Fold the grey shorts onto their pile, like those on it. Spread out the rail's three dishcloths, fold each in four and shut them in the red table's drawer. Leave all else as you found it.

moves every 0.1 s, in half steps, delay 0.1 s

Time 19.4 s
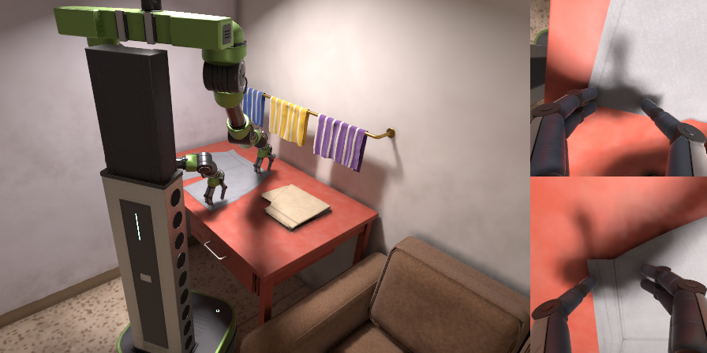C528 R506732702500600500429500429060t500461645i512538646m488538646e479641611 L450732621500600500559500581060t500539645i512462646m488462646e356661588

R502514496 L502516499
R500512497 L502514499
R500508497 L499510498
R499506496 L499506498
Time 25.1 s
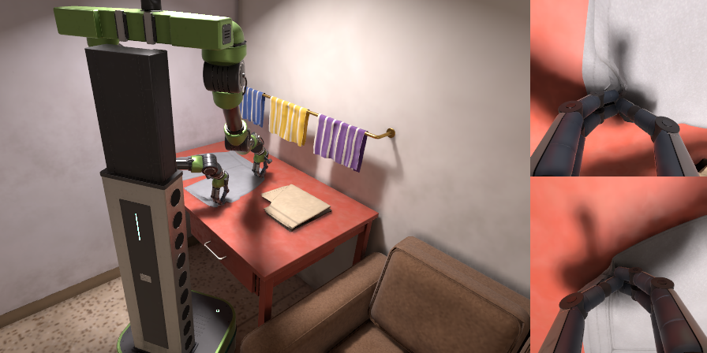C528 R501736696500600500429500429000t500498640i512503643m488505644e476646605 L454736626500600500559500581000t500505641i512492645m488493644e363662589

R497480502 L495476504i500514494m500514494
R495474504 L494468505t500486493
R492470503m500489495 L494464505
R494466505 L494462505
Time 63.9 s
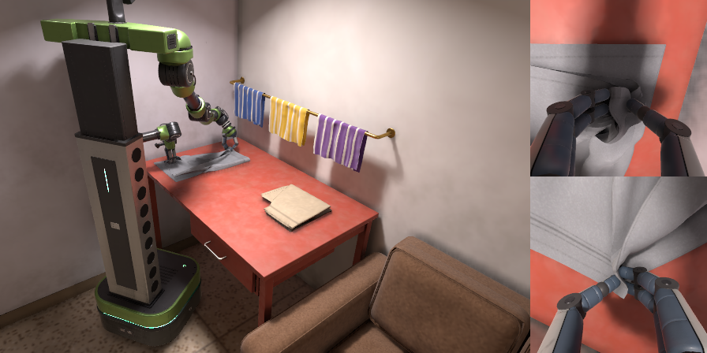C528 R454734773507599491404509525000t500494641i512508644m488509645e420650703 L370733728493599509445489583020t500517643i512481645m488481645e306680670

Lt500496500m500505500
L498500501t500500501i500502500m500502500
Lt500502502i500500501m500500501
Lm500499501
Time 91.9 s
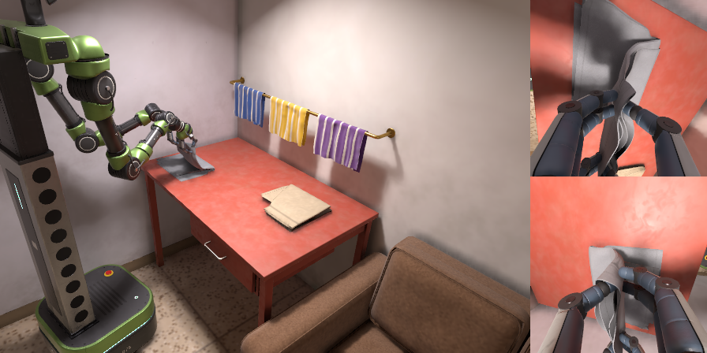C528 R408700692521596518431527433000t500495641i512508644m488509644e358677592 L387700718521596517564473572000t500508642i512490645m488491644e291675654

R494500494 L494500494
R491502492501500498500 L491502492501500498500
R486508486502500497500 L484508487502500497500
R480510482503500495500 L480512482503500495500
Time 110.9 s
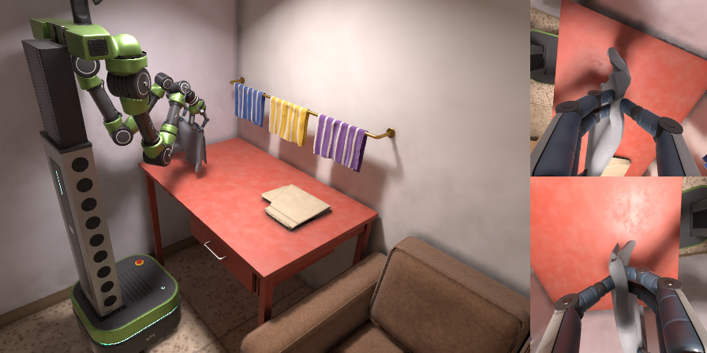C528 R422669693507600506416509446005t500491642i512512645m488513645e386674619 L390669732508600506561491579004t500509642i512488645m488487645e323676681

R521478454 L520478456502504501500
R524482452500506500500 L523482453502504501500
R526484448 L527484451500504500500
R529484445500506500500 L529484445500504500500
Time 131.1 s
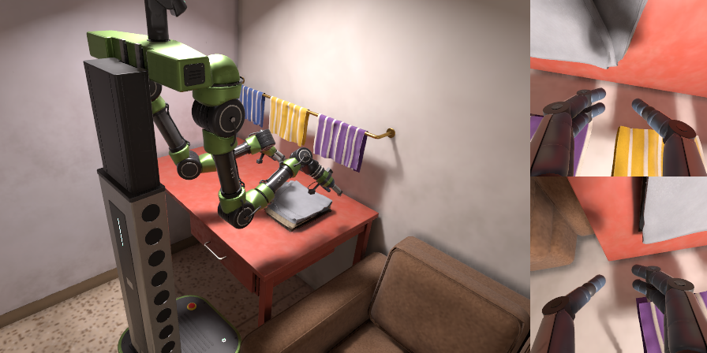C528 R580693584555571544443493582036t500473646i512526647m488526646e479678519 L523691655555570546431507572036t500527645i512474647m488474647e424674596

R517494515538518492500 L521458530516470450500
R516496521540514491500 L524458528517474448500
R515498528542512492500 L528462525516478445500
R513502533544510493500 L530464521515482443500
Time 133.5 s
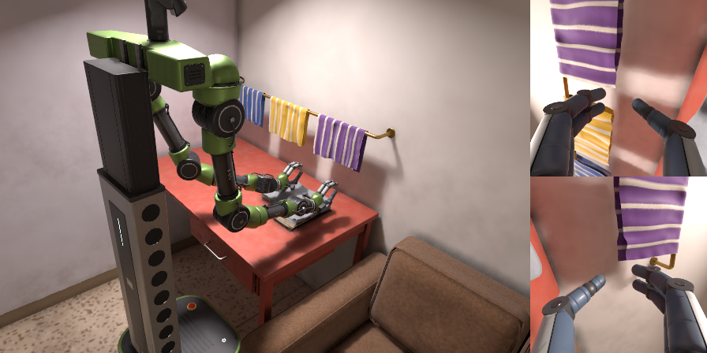C528 R584702606574468560475405480036t500473646i512526647m488526646e476679515 L549702649573467560525594521036t500527645i512474647m488474647e424674594

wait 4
R497498501 L496496503
R496498503
hold
hold
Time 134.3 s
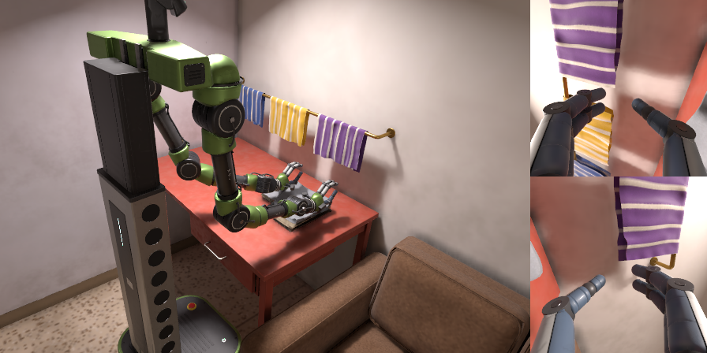C528 R584702606574468560475405480036t500473646i512526647m488526646e476679515 L549702649573467559525595521036t500527645i512474647m488474647e424674595

hold
R503498504 L501498503
R508498506 L508500506
R516498512 L515500514
R522500518 L523500520
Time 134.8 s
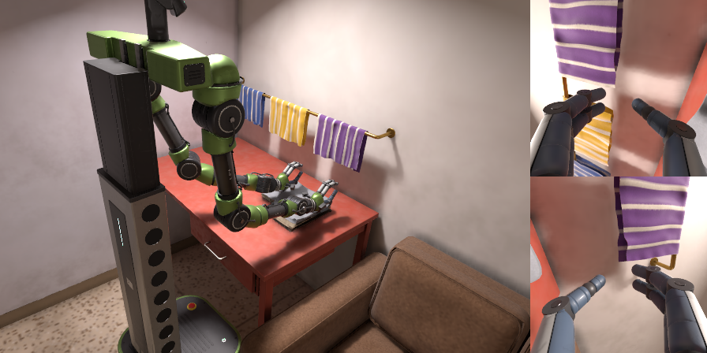C528 R585702607574468560475405480036t500473646i512526647m488526646e476679515 L549702650573467559525595521036t500527645i512474647m488474647e425673595

R531500527 L530500526
R536500531 L537500529
R540500533 L540502533
R540500533 L541502534
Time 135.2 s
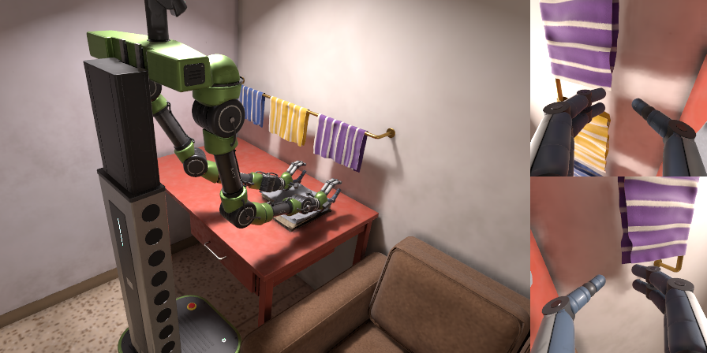C528 R590702611574468560475405480036t500473646i512526647m488526646e482678520 L554702654573467559525594521036t500527645i512474647m488474647e432670598

R541500534 L541500534
R539500535 L540500533
R536500531 L536500531
R530500526 L530500526
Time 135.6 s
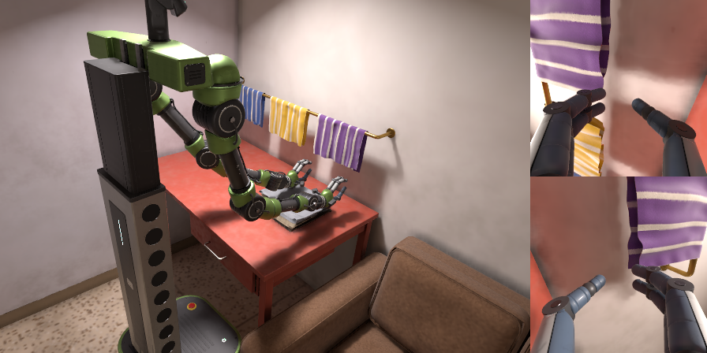C528 R599703618574468560475405480036t500473646i512526647m488526646e492674529 L563703661573467559525594521036t500527645i512474647m488474647e448659604

R522500520 L517498515e573428527
R513498513 L506496505e546452516
R505498507
hold
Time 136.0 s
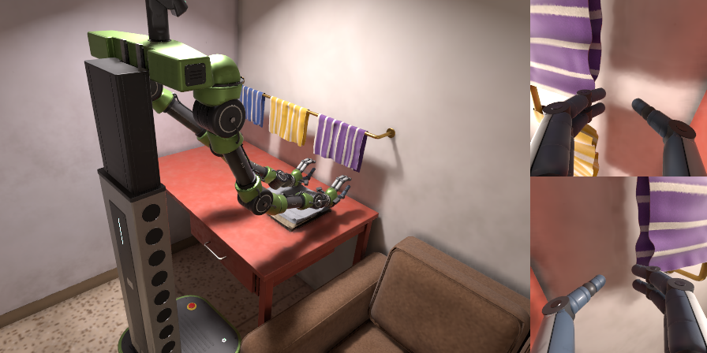C528 R603703621574468560475405480036t500473646i512526647m488526646e496672532 L567704664573467559525594521036t500527645i512474647m488474647e457650607

hold
hold
hold
hold
R498496499 L496494500
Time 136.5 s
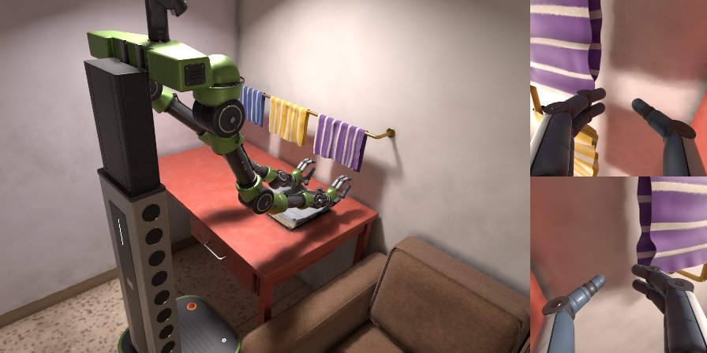C528 R603704621574468560475405480036t500473646i512526647m488526646e496672532 L567703664573467559525595521036t500527645i512474647m488474647e457649607

Le480524495
Re500510500 Le465546489
R498496499e499520497 Le455564487
Re496528496 Le459566489
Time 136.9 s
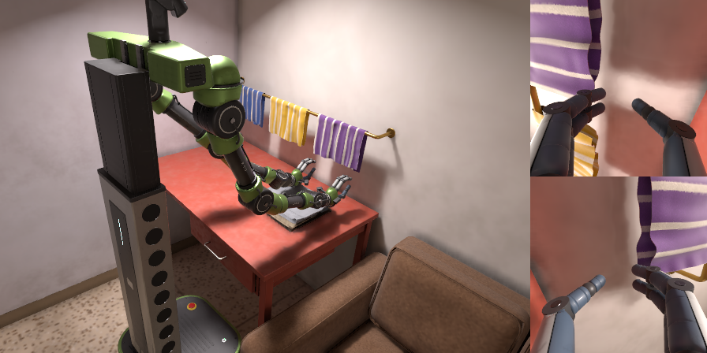C528 R603703621574468560475405480036t500473646i512526647m488526646e496672532 L567703664573468560525595521036t500527645i512474647m488474647e454653607

Re494536495 Le463566489
Re492540494 Le467566490
Re494542495 Le470564492
Re494542495 Le477558493
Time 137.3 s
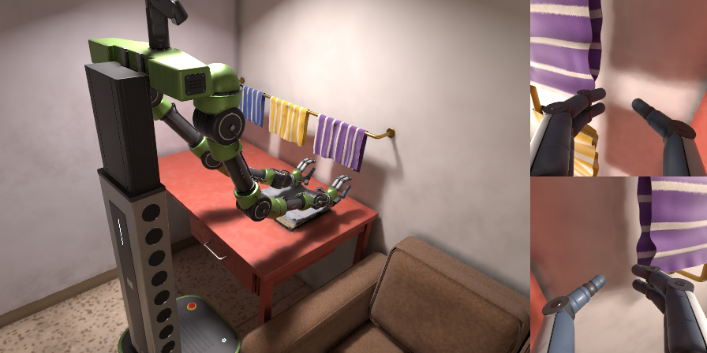C528 R603703621574468560475405480036t500473646i512526647m488526646e494681530 L567703664573468560525595521036t500527645i512474647m488474647e446668604

Re496540496 Le480552495
Re497534496 Le487542496
R496498498e498528499 L496498498e490534497
Re500518500 Le496522500
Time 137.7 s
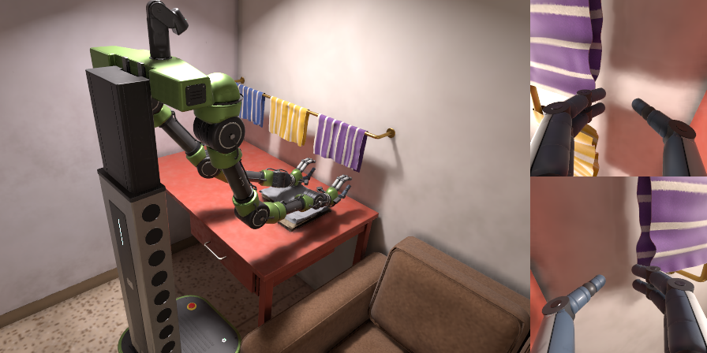C528 R603703621574468560475405480036t500473646i512526647m488526646e493686529 L567703664574468560525595521036t500527645i512474647m488474647e443675603

hold
hold
hold
R497498501503498499500 L502488492498500499500
L508478484
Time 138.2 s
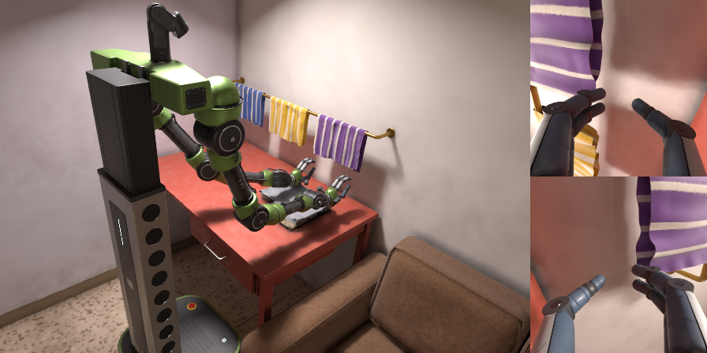C528 R603703621574468560475405480036t500473646i512526647m488526646e493689529 L567703664573467560525595521036t500527645i512474647m488474647e442678603

R498498499 L513470478
L513470478
R496498498 L512470479
L512468479
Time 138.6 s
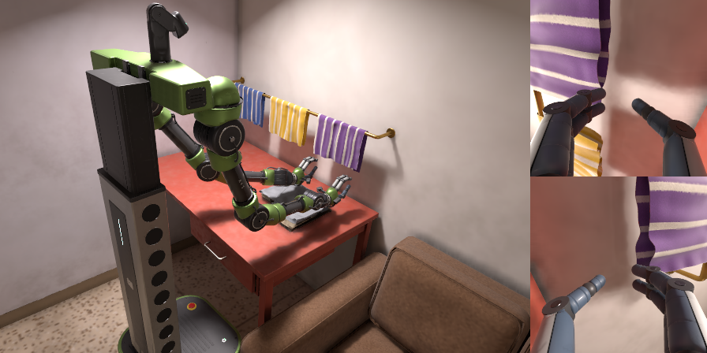C528 R603703621573467560475406479036t500473646i512526647m488526646e493688529 L569699661573468560525595520036t500527645i512474647m488474647e442678601

L514470480
R496496500 L517470484
L518472486
L519472489
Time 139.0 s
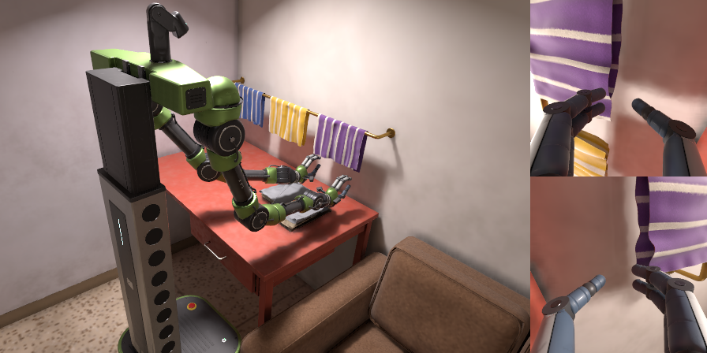C528 R603703621573467560475406479036t500473646i512526647m488526646e493689529 L572694657573468560525595520036t500527645i512474647m488474647e444677600

L517478497
L515482505
L513486509
R496496498 L513486511t500497500i500503500m500503500
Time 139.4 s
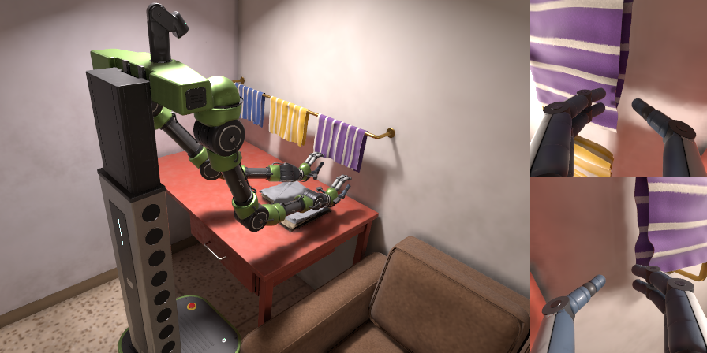C528 R603703621573467560475406479036t500473646i512526647m488526646e492689529 L575690656573468560525595520036t500527645i512474647m488474647e447675600

L509484509t500495499i500504499m500504499
L505480507t500497500i500502500m500503500
L501478503t500495499i500505499m500505499
R496498500 L499476502t500498500i500503500m500503500
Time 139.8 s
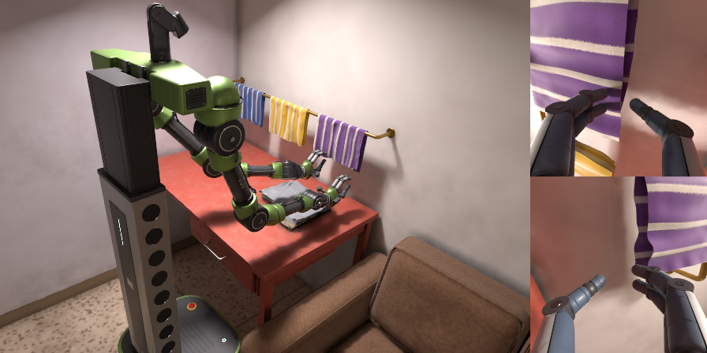C528 R603703621573467560475406479036t500473646i512526647m488526646e492689529 L578688658573468560525595520030t500524645i512477646m488477646e449673601

L499478502t500496500i500504500m500505500
L499482502t500497501i500504501
R496494500 L498486504i500504500m500503500
R496490500 L496486503t500495499i500504499m500504499
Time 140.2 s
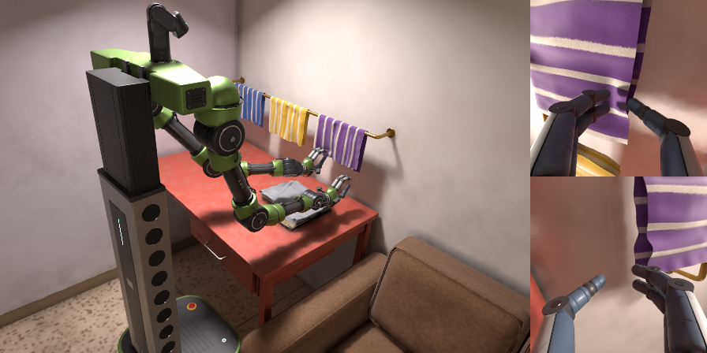C528 R602703621573467560475406479036t500473646i512526647m488526646e492689529 L578685659573468560525595520022t500520645i512481647m488482646e449673601

R493486501 L496486503t500486494i500511496m500511496
R493486501 L496488503t500496499i500503499m500502499
R493486501 L493492510t500503501i500498501m500498501
R493486501 L489494517t500507503
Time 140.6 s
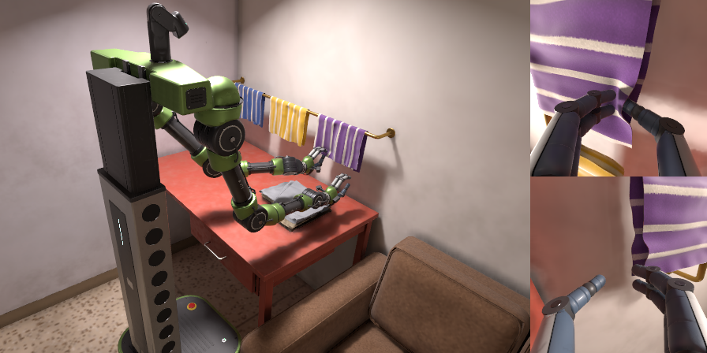C528 R602701621573467560475406479036t500473646i512526647m488526646e492689528 L578683659573468560525595520004t500510642i512489644m488489644e449673601

R493486501 L485498522t500505502
R493486501 L484498523
R493486501 L484500523
R495486502 L487500522
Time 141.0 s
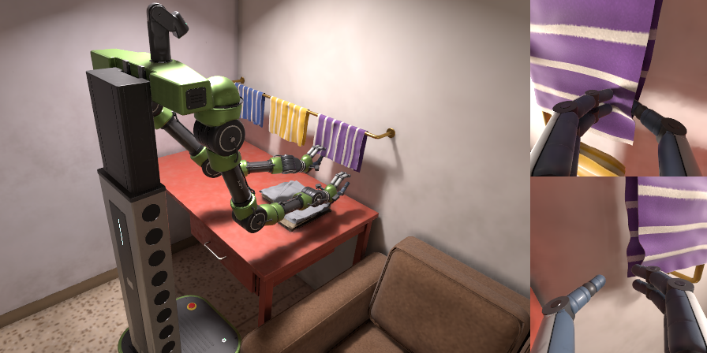C528 R601699621573467560475406479036t500473646i512526647m488526646e491689528 L577682662573468560525595520016t500517645i512484646m488484646e448674603

R495486502 L486500520
R495486502 L487500518
R493486501 L487500518
R493486501 L487500518
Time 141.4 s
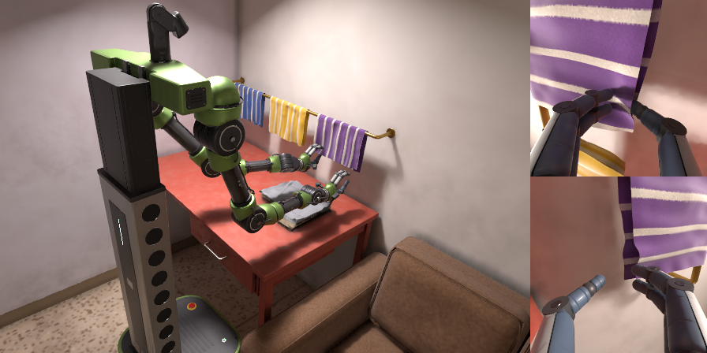C528 R600697622573467560475406479036t500473646i512526647m488526646e490689528 L575683666573468560525595520016t500518645i512484646m488484646e447675604

R493486501 L486500515
R493486501 L486500515
hold
L495498506
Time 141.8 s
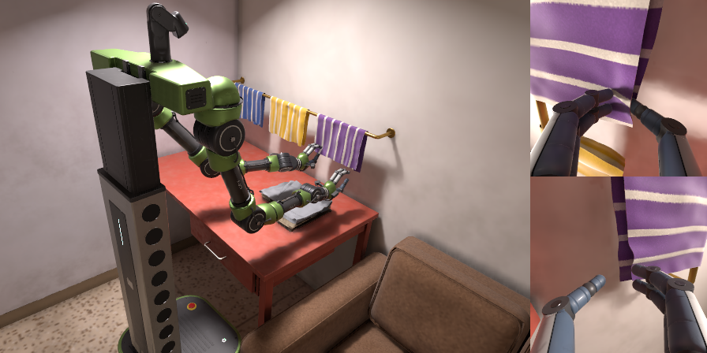C528 R600695622573467560475406479036t500473646i512526647m488526646e490690527 L573683669573468560525595520016t500518645i512484646m488484646e445675605

L497498501
hold
hold
hold
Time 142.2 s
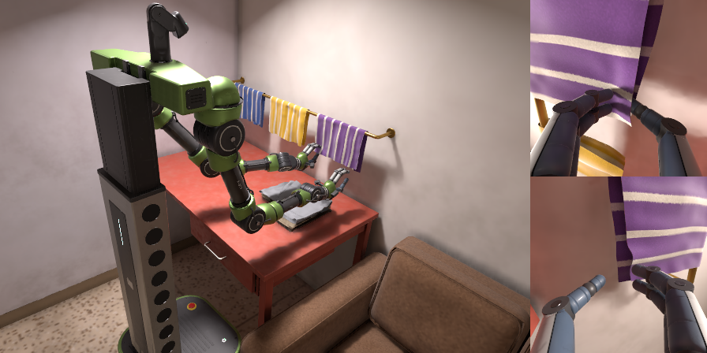C528 R599695622573467560475406479036t500473646i512526647m488526646e490690527 L572683670573468560525595520016t500518645i512484646m488484646e445675605

hold
hold
R497490505 L496496500
R495482511 L495494502
R493476514 L494492504
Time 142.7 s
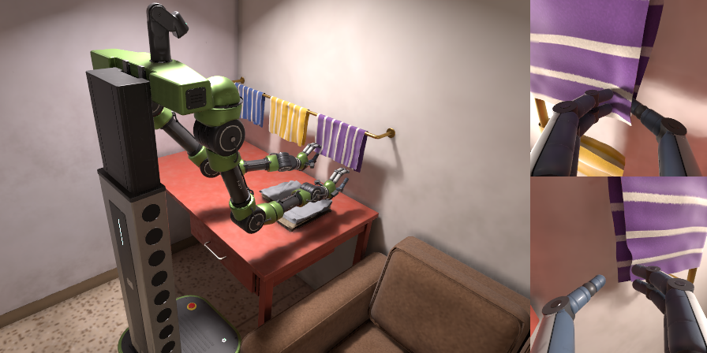C528 R599694622573467560475406479036t500473646i512526647m488526646e490690527 L572683670573468560525595520016t500518645i512484646m488484646e445675605

R492474516 L493492505t500496500i500503500m500503500
R495476515 Lt500495500i500504500m500504500
R495476515 Lt500495500i500504500
R500482513 Lt500495500i500504500m500504500
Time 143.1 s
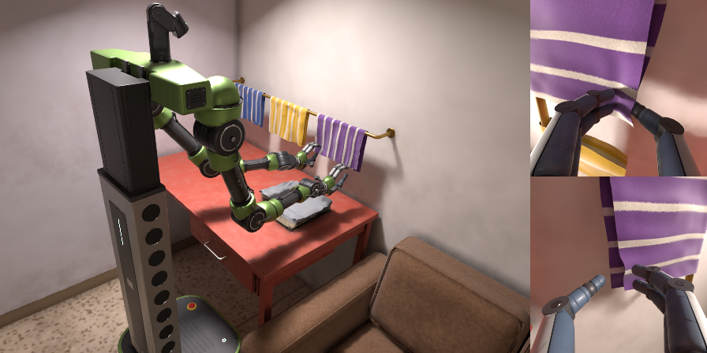C528 R599690625573467560475406479036t500473646i512526647m488526646e490689529 L572682671573468560525595520010t500514645i512487646m488487646e444676606

R505486513 Lt500495500i500504500m500504500
R509490513 Lt500495500i500504500m500504500
R512490512t500503500i500497500m500497501 Lt500495500i500505500m500504500
R509486509t500505499i500495499m500497500 Lt500495500i500505500m500504500
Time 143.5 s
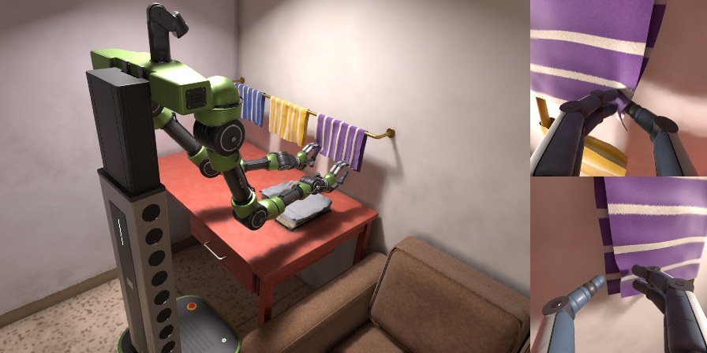C528 R600688628573467560475406479036t500473646i512526647m488526647e492688531 L572682671573468560525595520000t500508646i512491646m488491646e444676606

R504482504t500502500i500497500 Lt500495500i500505500m500504500
R499478502t500505499i500495499m500496499 Lt500495500i500505500m500505500
R499476502t500503500i500496500m500496500 Lt500495499i500506499m500505500
R499480502t500504500i500495500m500496500 Lt500498499i500507499m500507499
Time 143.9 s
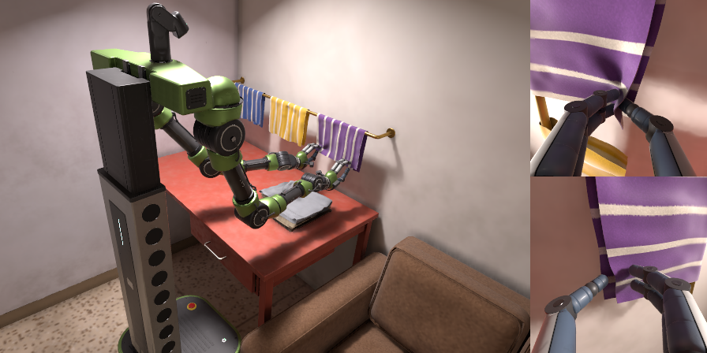C528 R601685629573467560475406479027t500478645i512521647m488523646e493688532 L572682671573468560525595520000t500506647i512493648m488493648e444676606

R502482501t500504500i500496500m500496500 Lt500492496i500507497m500506497
R503484499t500499500i500499500m500500501 Lt500482491i500513494m500512494
R503484499t500508497i500493498m500493498 Lt500473485i500519489m500518490
R500484500t500516493i500487495m500487495 Lt500472483i500521488m500520489
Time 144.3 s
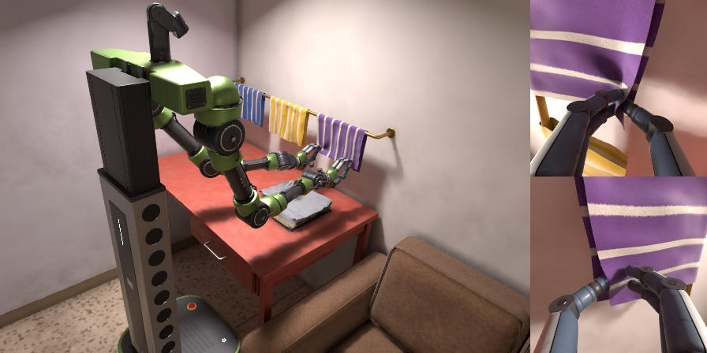C528 R602682629573467560475406479021t500481645i512518647m488520647e493687532 L572682671573468560525595520000t500506647i512495648m488495647e444676606

R500484500t500519492i500485494m500485494
R506488496t500512496i500490497m500490497 Li500520489
R512494493t500502500i500497500m500497500
R516498490t500498502i500500501m500500501
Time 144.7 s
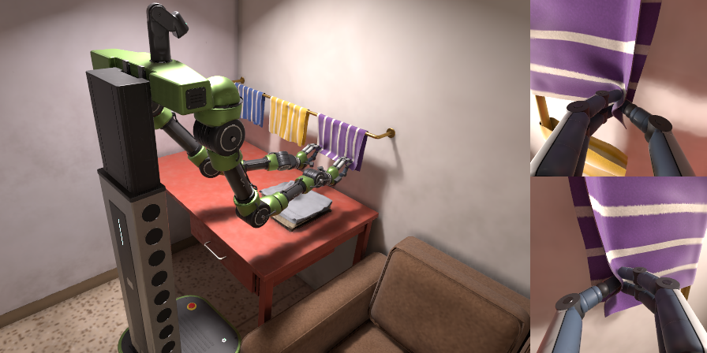C528 R603680629573467560475406479000t500495640i512508643m488508643e494687533 L572682671573468560525595520000t500504646i512496647m488496647e444676606

R517498488t500497502i500501501m500501501
R517498488t500496503i500502501m500502502
R515498487t500496502i500502501m500503501
R508498493t500497502m500503501
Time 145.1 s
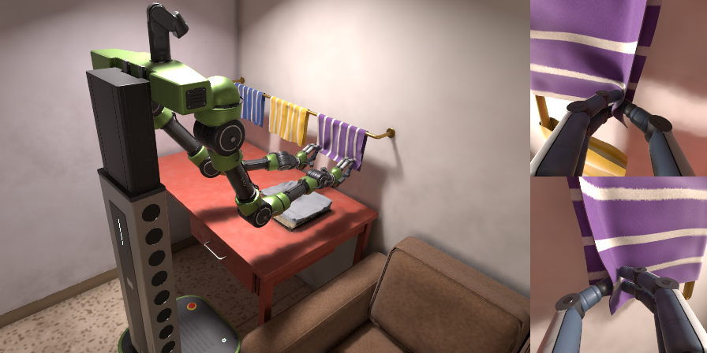C528 R606680627573467560475406479001t500491643i512509645m488510645e496687533 L572682671573468560525595520000t500504646i512496647m488496647e444676606

Rt500497501i500502501m500502501
Rt500498501
Rt500500501i500500501
Rt500508497i500494498m500494498
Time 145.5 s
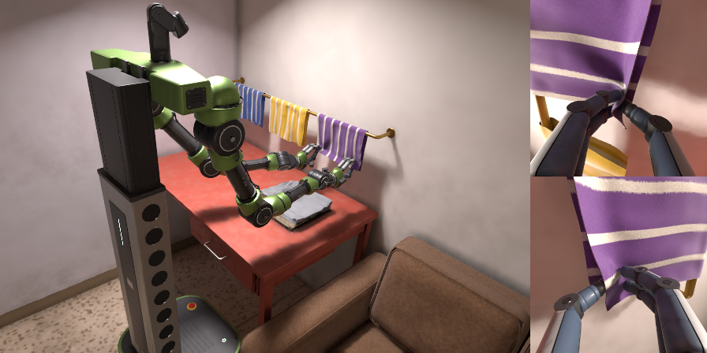C528 R607680626573467560475406479007t500488644i512511646m488513646e496686533 L572682671573468560525595520000t500504646i512496647m488496647e444676606

Rt500516492i500487495m500487495
Rt500520489i500484493m500483493
hold
Rt500515492
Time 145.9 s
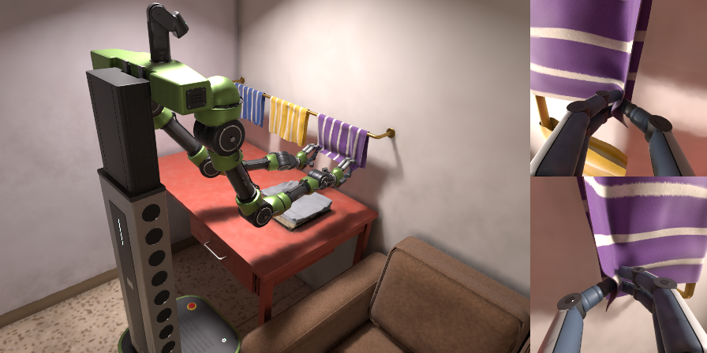C528 R607680626573467560475406479000t500494641i512507645m488507644e496686533 L572682671573468560525595520000t500504646i512496647m488496647e444676606

Ri500486493
Rt500515492
hold
hold
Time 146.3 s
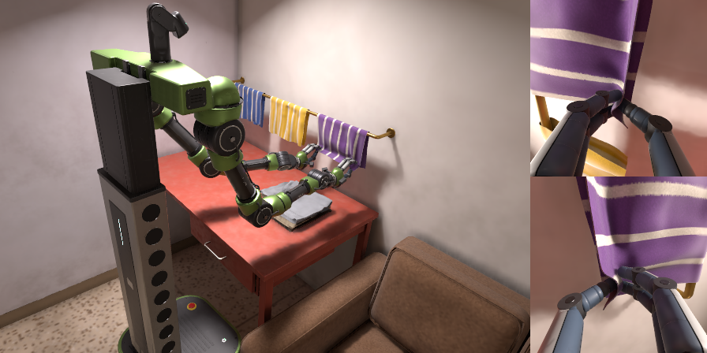C528 R607680626573467560475406479000t500495641i512507645m488507644e496686533 L572682671573468560525595520000t500504646i512496647m488496647e444676606

hold
hold
hold
hold
hold
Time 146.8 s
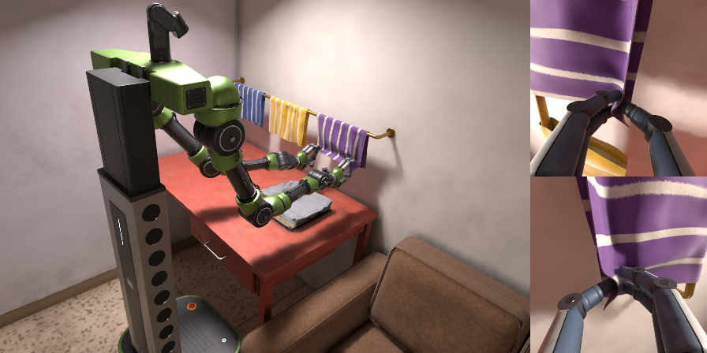C528 R607680626573467560475406479000t500495641i512507645m488507644e496686533 L572682671573468560525595520000t500504646i512496647m488496647e444676606

hold
hold
R496496496 L495496497
R492494494 L489494495
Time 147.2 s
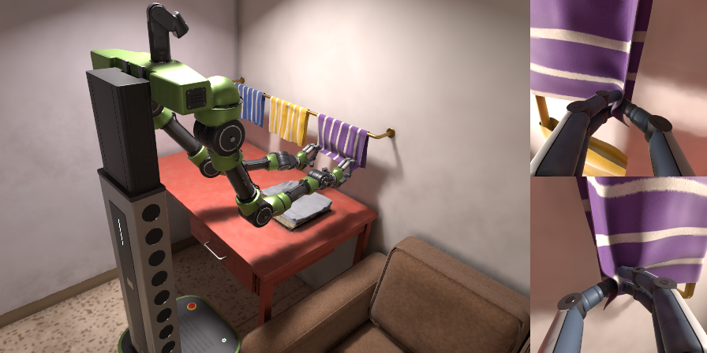C528 R607680626573467560475406479000t500495641i512507645m488507644e496686532 L572682671573468560525595520000t500504646i512496647m488496647e444676605

R486490488 L483490489
R480488486 L478488485
R474486480 L474484480
R471484477 L469482478
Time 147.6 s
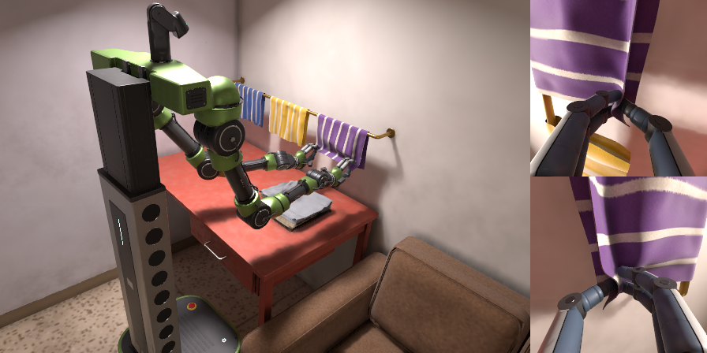C528 R605679625573467560475406479000t500495641i512507645m488507644e495687531 L569681669573468560525595520000t500504646i512496647m488496647e442678604

R469482476 L465480476
R469482476 L466480479
R471484477 L469482480
R477486480 L473486482
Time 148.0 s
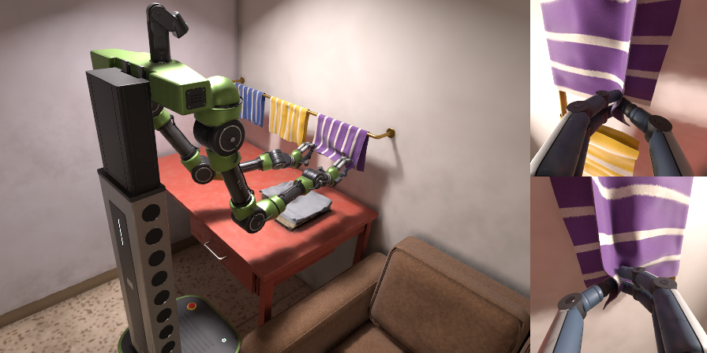C528 R600676620573467560475405479000t500495641i512507645m488507644e490690527 L564678665574468560525595520000t500504646i512496647m488496647e436682602

R481490484 L478488485
R487492489 L485492490
R492494494 L491492496
hold
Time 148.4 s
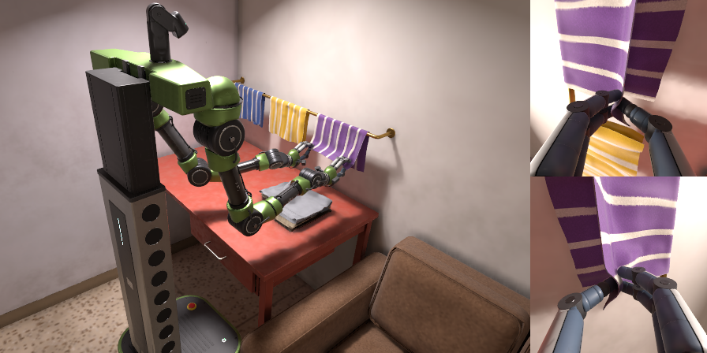C528 R597675618573467560475406479000t500495641i512507645m488507644e487691525 L561676662573468560525595520000t500504646i512496647m488496647e433684600

L496498500
hold
hold
hold
hold
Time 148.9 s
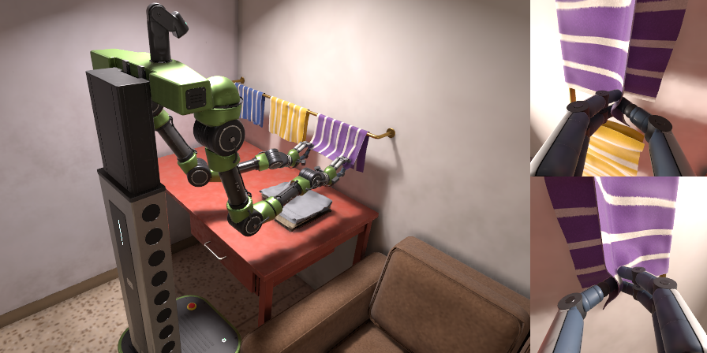C528 R597675618573467560475406479000t500495641i512507645m488507644e487691525 L561676662573468560525595520000t500504646i512496647m488496647e432684600

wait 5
R494494495 L493494496
R487490489 L487490491
R478484482 L477482484
R471476477 L470474479
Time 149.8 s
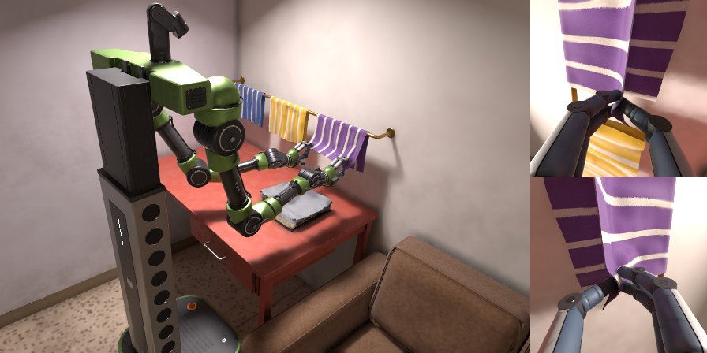C528 R596674617573467560475405479000t500495641i512507645m488507644e486691524 L559675661573468560525595520000t500504646i512496647m488496647e432685599

R463466471 L462464472
R457458465 L458458468
R453450464 L453450464
R452442463 L452442463
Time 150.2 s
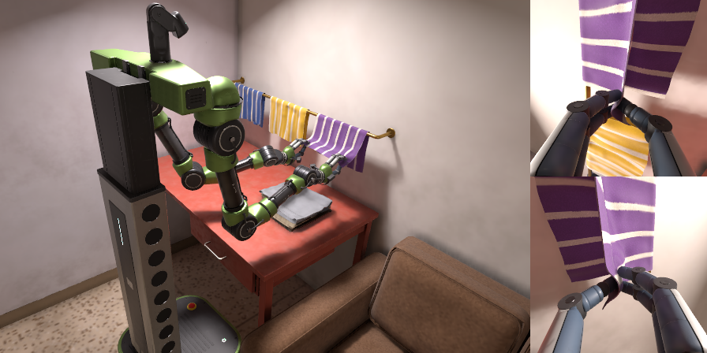C528 R590669612573467560475405479000t500495641i512507645m488507644e482693520 L553669656574468560525595520000t500504646i512496647m488496647e427687597

R455436464 L454436466
R460432469 L461432472
R466430474 L467428477
R472426480 L472424480
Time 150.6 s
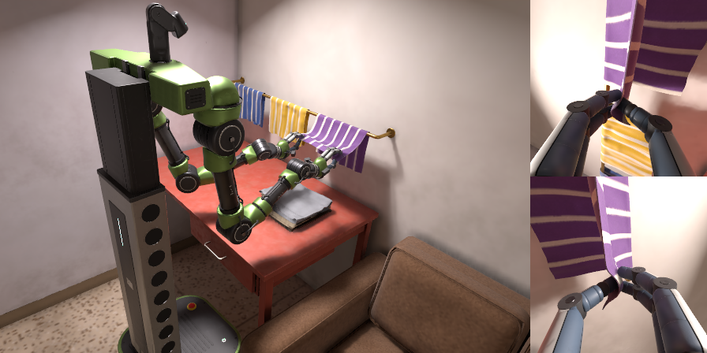C528 R582658606573468560475405479000t500495641i512507645m488507644e478694517 L546658650574468560525595520000t500504646i512496647m488496647e422689595

R476422481 L476420481
R479416483 L478416482
R480412486m500487494 L480412486
R482410487 L483410489
